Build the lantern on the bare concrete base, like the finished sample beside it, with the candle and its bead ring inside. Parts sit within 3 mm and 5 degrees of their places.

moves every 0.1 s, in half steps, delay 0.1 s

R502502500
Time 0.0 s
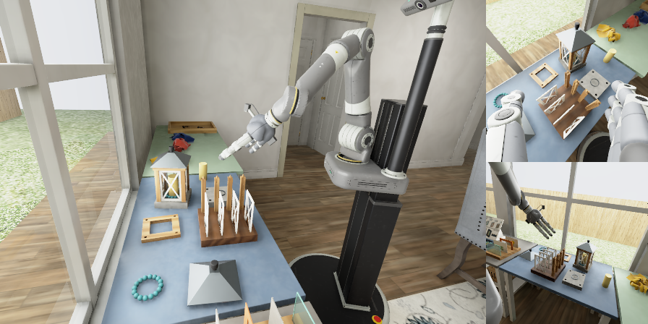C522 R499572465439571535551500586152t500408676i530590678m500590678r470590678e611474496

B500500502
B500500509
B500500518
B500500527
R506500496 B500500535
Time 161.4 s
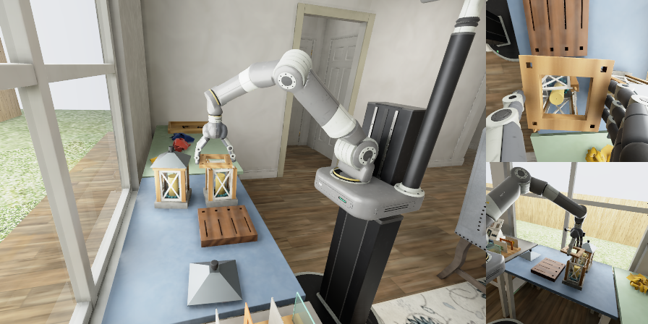C522 R473601518500600500401500484146t500411677i530579678m500580678r470579678e541500452

R522512558500488500500
R516516538
R508512517
R505504503502500501500
hold
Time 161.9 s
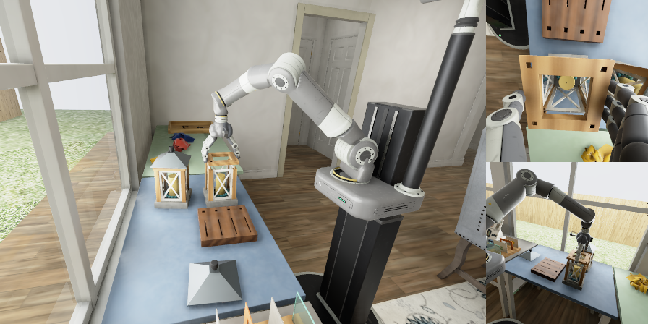C522 R478605532501600499403501474146t500411677i530579678m500580678r470579678e539502461

R503498499
hold
Rt500514504m500492502
hold
R501500498
hold
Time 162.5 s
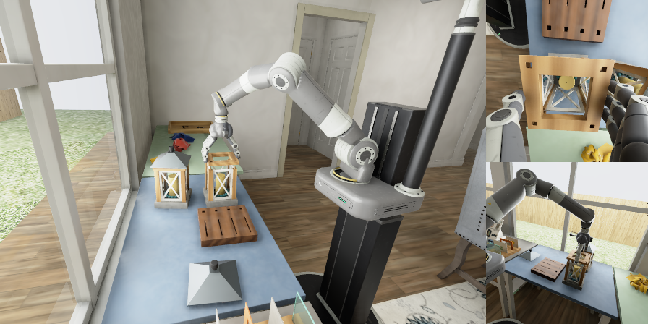C522 R478605532501600500403501474146t500410676i530579678m500579679r470579678e539502461

hold
hold
R501506498
R499512497
R501514498
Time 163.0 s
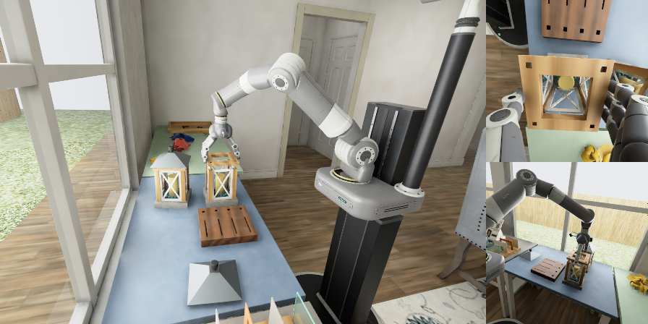C522 R478606532501600500403501474146t500410676i530579678m500579679r470579678e538502461

R503512499
R504510500
R503508499502500501500
R503508499
R503508499
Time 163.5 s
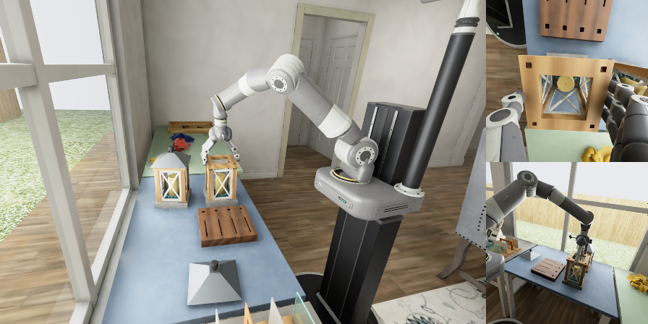C522 R478609532500600501403501474146t500410676i530579678m500579679r470579678e537503461

R503508499
R503508499
R503506499
hold
hold
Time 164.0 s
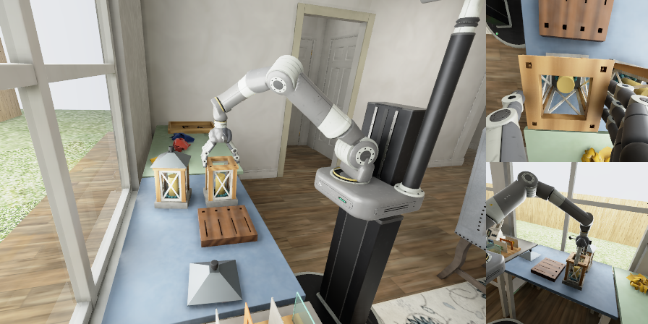C522 R478611532500600501403501474146t500410676i530579678m500580679r470579678e537504461

Rt500511504i500493502m500495502r500493502
Rt500504502i500498501m500498501r500498501
R503498499t500499500i500501500m500501500r500501500
R503494499t500498500i500502500m500502500r500502500
R503482499t500498500i500503500m500504500r500503500
R503470499i500504500m500505500r500505500
R503466499i500507500m500508499r500507500
R502472501i500507500r500507500
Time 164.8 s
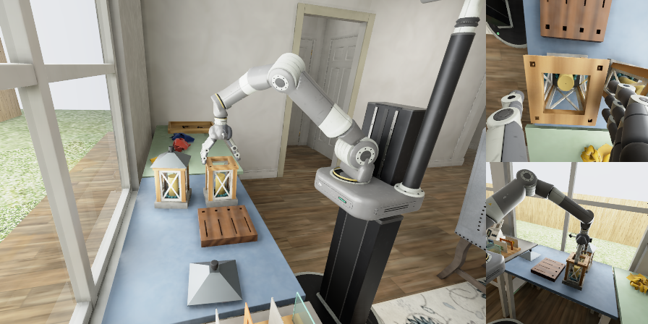C522 R478606532500600501403500474152t500407676i530584678m500585679r470584678e538502461

R502484501i500505500
Rr500502500
hold
hold
R505482485501504507500t500509500i500491500m500491500r500492500e510488478
R508466464502508514500t500513500i500488500m500487500r500488500
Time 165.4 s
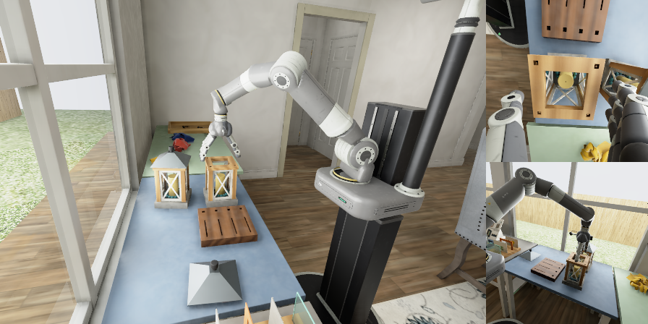C522 R478603532500600501403500474152t500407676i530590678m500590678r470591678e540501461

R510478430504512520500i500489500m500488500r500489500
R511504404506516520500t500509499i500489500m500489500r500490499
R510522392503518521500t500507500i500489500m500488500r500490500e553470423
R510528392500520520500t500507500i500489500m500488500r500489500
R511528395497522516500t500507500i500489500m500488500r500489500
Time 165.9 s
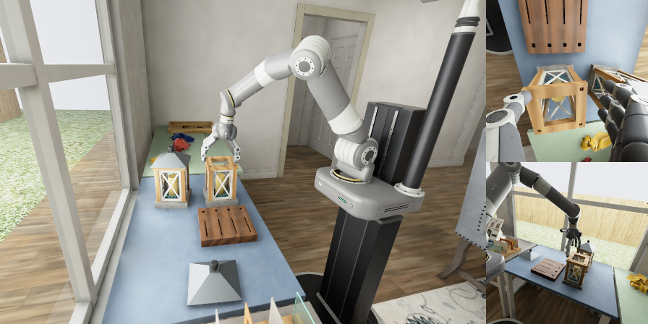C522 R479601512483598505402484486126t500422676i530572678m500571678r470573678e554489445

R511528395494522513500t500507500i500489500m500488500r500489500
R509530394491522509500t500508500i500489500m500488500r500489500e530500444
R509530394490524508500t500509500i500489500m500488500r500489500e522508442
R509530394487524505500t500510499i500488500m500488500r500489500e519512445
R509530394486524502500t500510499i500488500m500488500r500489500
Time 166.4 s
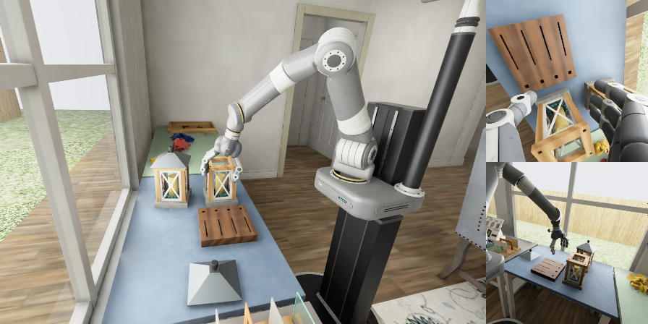C522 R481609483472596505405472510098t500432676i530556678m500553678r470557678e566486430

R508528396484524501500t500510500i500488500m500488500r500488500
R508528396483524499500t500511500i500488500m500488500r500488500
R508530396483524499500t500511500i500488500m500490500r500488500e507526446
R507530393483522499500t500511500i500495500m500495500r500489500
R509528394484522497500t500512500i500494500m500497500r500494500
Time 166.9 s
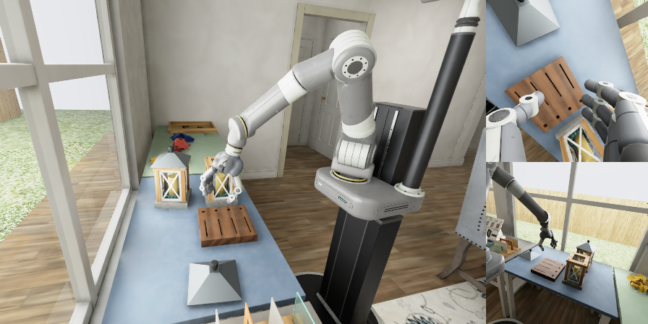C522 R482617453472596497410475536066t500447676i530538678m500536678r470540678e571490416

R508528396485522495500t500512500r500496500
R508528398485520495500t500512500e506534450
R508530396485520495500t500502500i500498500m500498500r500498500e507536451
R508530396486520498500t500505499i500496499m500496499r500496499e508536453
R508530398486518498500t500502500i500499500m500499500r500499500e509536456
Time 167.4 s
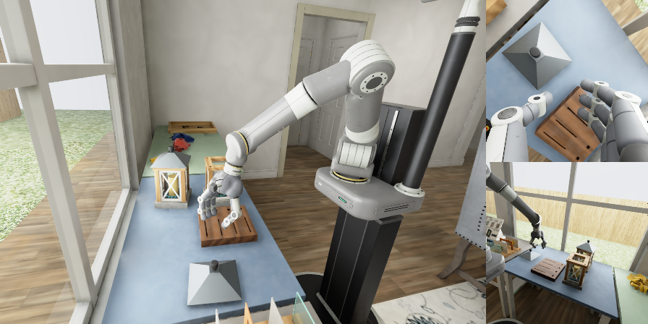C522 R484625424475596489419485557048t500461676i530532678m500533678r470533678e576497403

R508530402488514497500t500508498i500497499m500497499r500497499e509538458
R507530413492512498500t500503500i500502500m500502500r500502500e510538460
R506528434494508499500e504532469
R506524459
R504514482497500501500
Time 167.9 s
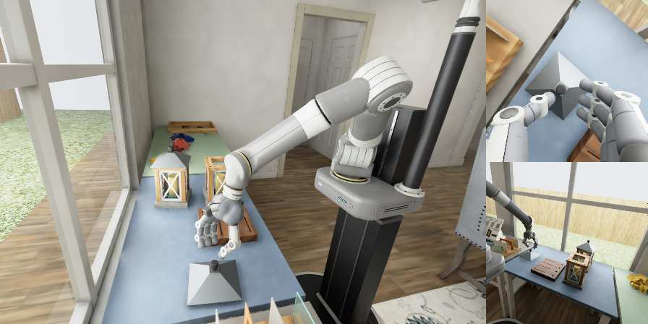C522 R486633399476596484428493569043t500465675i530531678m500532678r470531678e580506392

R502504496
hold
hold
R502524501
R501544503
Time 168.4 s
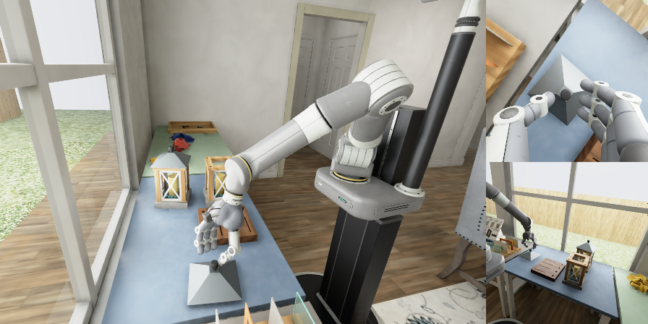C522 R486634397475595483428494569044t500465676i530532678m500532678r470532678e580507391

R499550502
R500542500
R504524502
hold
hold
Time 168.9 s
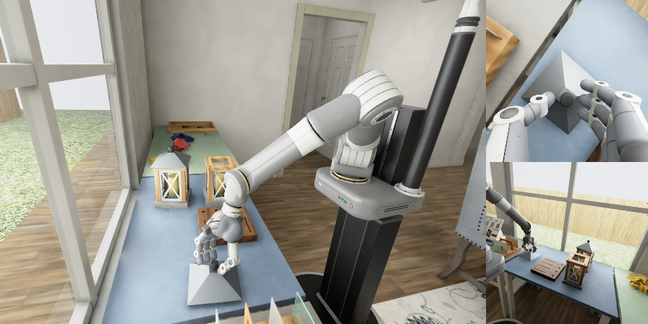C522 R486645397475595483428494569044t500465676i530532678m500532678r470532678e575513389

hold
Rt500508500m500496501
Rt500508501
Rt500508501m500496501
Rt500509500m500496501
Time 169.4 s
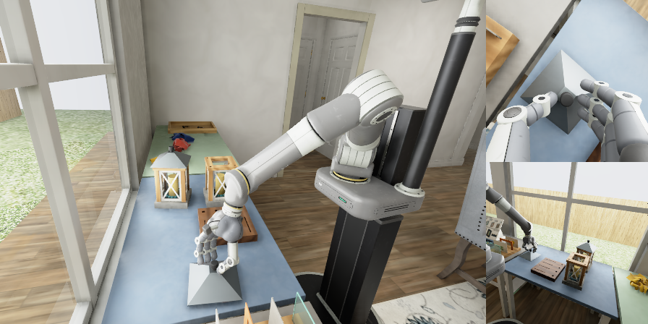C522 R486645397475595483428494569035t500471676i530532678m500530678r470532678e575512389

Rm500495500
Rm500494500
Rt500507499m500494499
Rt500508499m500494499
Rt500508499m500494500
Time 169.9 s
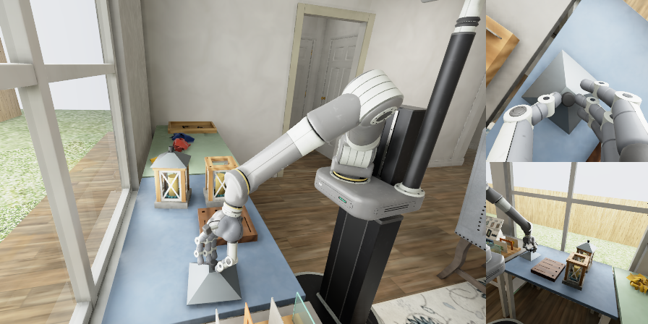C522 R486645397475595483428494569022t500479676i530532678m500524679r470532678e575512389

Rt500507499
hold
Rt500504498
R502498501500502500500t500503497
R502476501500504500500t500501496
R502448501500506500500e526484501
R503420503500512500500
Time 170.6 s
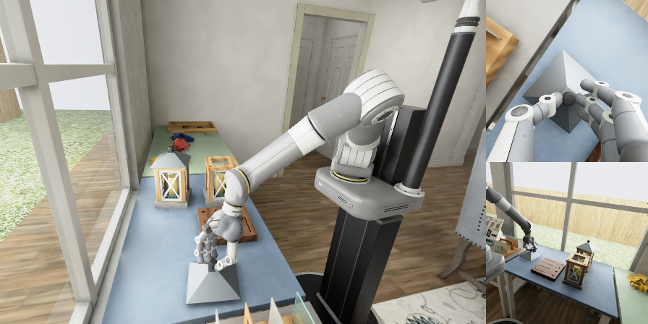C522 R486643397475595484429493570020t500480675i530532678m500524680r470532678e576511389

R502406510502518501500t500498502
R501402527502522501500
R501408545500524500500
R498422565500526500500e519480511
R495436582501526498500e506488507
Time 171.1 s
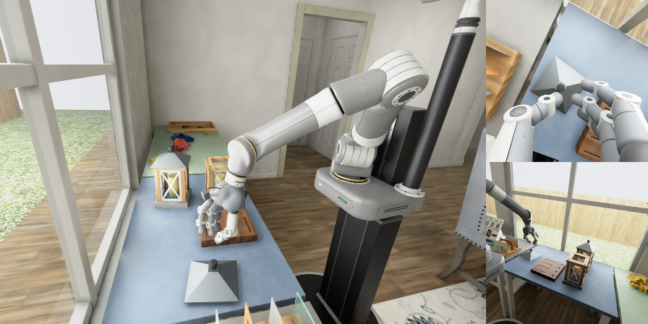C522 R485618403472595488442493581015t500479675i530532678m500518679r470532678e589500394

R497454591501528498500
R498466600502530501500
R496470604502530501500
R497472602501532498500
R497472602501532498500
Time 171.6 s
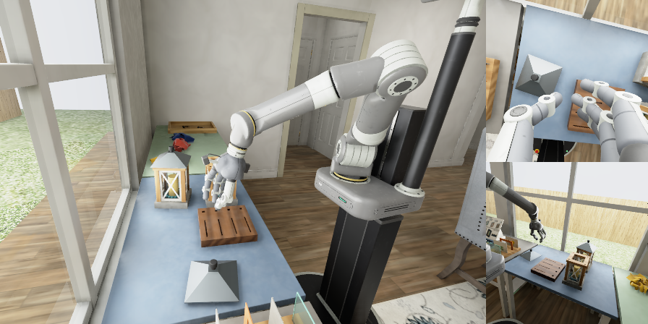C522 R484605428470595496466493594015t500479676i530532678m500518679r470532678e589496398

R497472602502532501500
R498472600502532501500e461516499
R496474599503532499500
R495474601502532501500
R497472602502532501500
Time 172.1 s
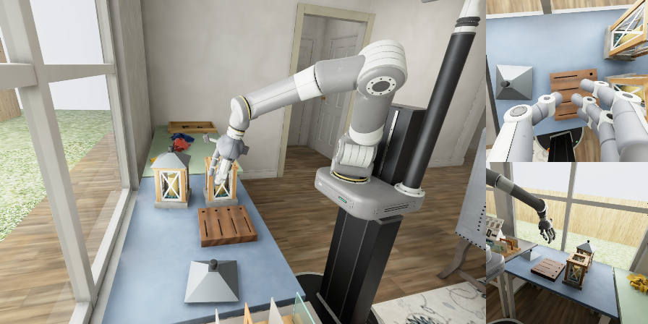C522 R482597457471595506496493600015t500479676i530532678m500518679r470532678e581497400

R497470602502532501500
R495472601502532501500
R495474601500532500500
R497472602500530500500
R497472602502528501500
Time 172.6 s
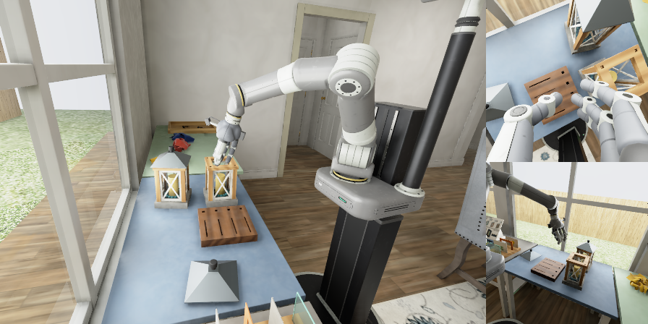C522 R481589485474595515527492596015t500479676i530532678m500518679r470532678e567499407

R497474602502528501500
R497474602502526501500e436522543
R497476602502524501500
R497484598502522501500
R497496591502520501500
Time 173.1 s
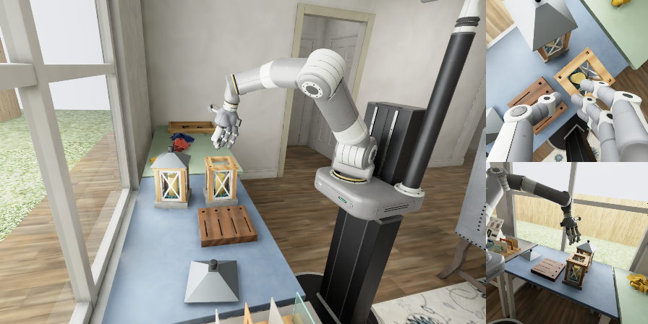C522 R479581514479595522551492586015t500479676i530532678m500518679r470532678e552502419

R499512570502514501500
R499524546500508500500
R501524522501506503500
R503522508
R504516502
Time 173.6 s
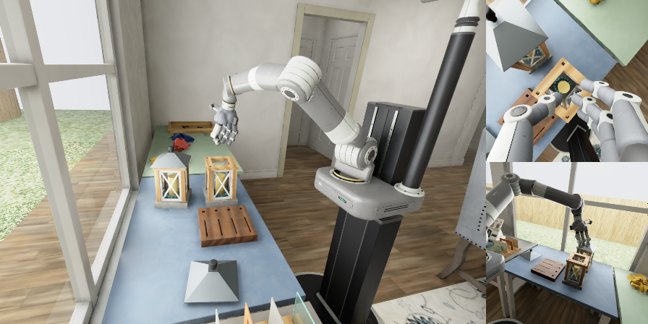C522 R478585531482595524561492579015t500479676i530532678m500518679r470532678e542506430

R502512501
R502506501500500500500
R503502499
hold
hold
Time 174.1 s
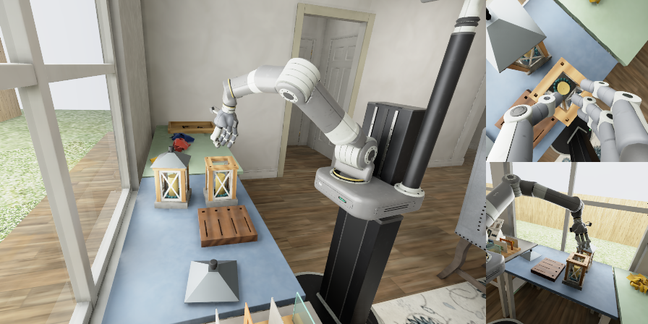C522 R478587531482595524561492578015t500479676i530532678m500518679r470532678e541507430

hold
R496492505
R488486508500502500500
R490496507
R499510502
R503512499
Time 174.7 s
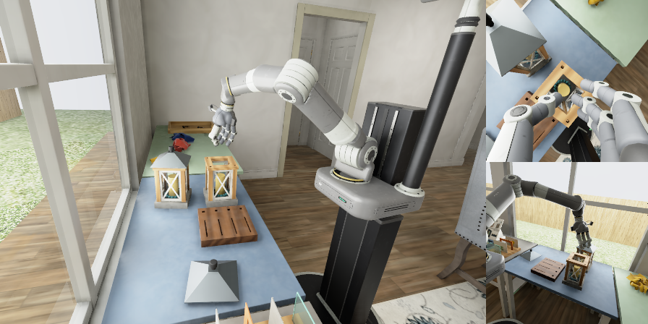C522 R476586533482595525562492578015t500479676i530532678m500518679r470532678e540507431

R503512499
R502512501
R503510499
R503510497
R503510497
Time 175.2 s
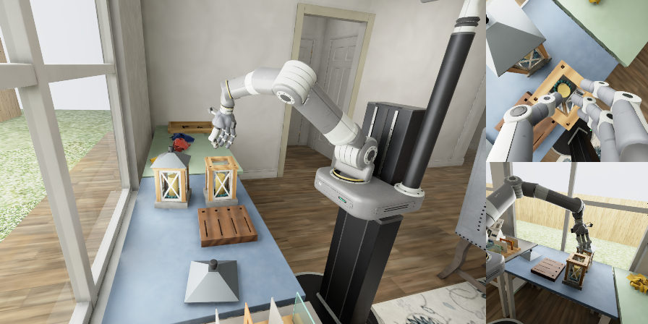C522 R476589532482595525562492578015t500479676i530532678m500518679r470532678e539508431

R505508498
R505506498
hold
hold
hold
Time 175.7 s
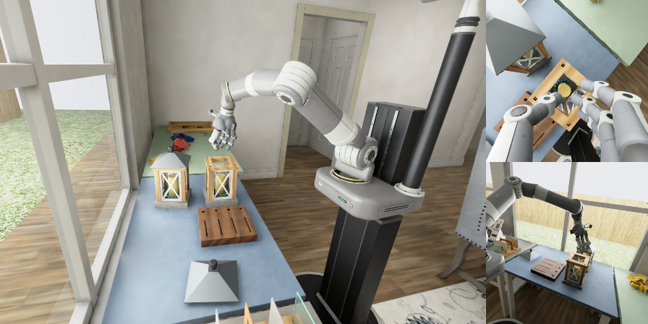C522 R477591532482595525562492578015t500479676i530532678m500518679r470532678e539509431

R505508476497494501500t500487500i500499500m500513499r500499500e503506484
R507518446497488503500t500486500i500501500m500515499r500501500e516498470
R508524420495482502500r500501500
R509528405494474504500m500506500
R509530400494470504500
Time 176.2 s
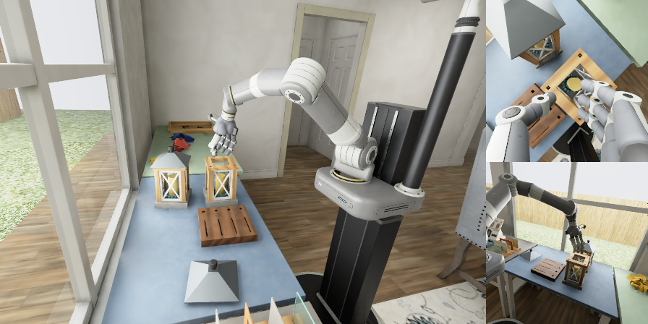C522 R477595519478596519553495585041t500467676i530533678m500532678r470533678e544507425

R510532397495470502500
R510532397496468500500
R510532397498464499500i500499500r500499500e538488469
R509532399500464500500e537492468
R508534398500464500500e534492474
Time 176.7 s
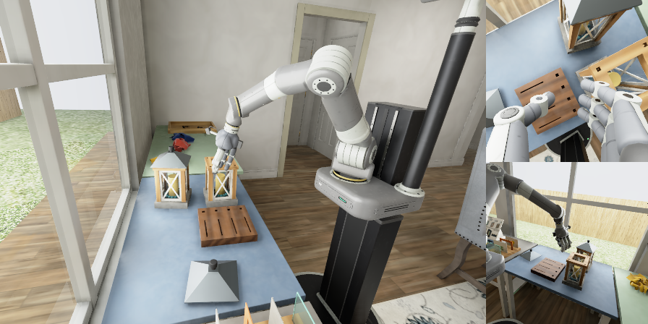C522 R479604490472596508524498597043t500465676i530533678m500532678r470533678e558499416

R508532398500462500500e532492478
R509532400501462498500
R509530400503464499500
R509530400503464499500
R509532400503462499500
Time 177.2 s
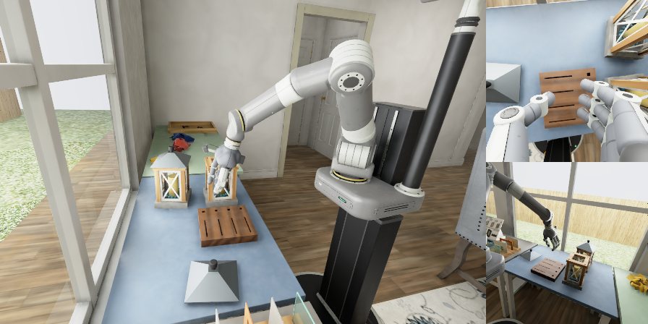C522 R481612461472596500488496599043t500465676i530532678m500532678r470532678e568496409

R509532400502462501500
R509532399502464501500e515508478
R509532399502464501500e511514476
R508532396500464500500e508516477
R508532398500466500500
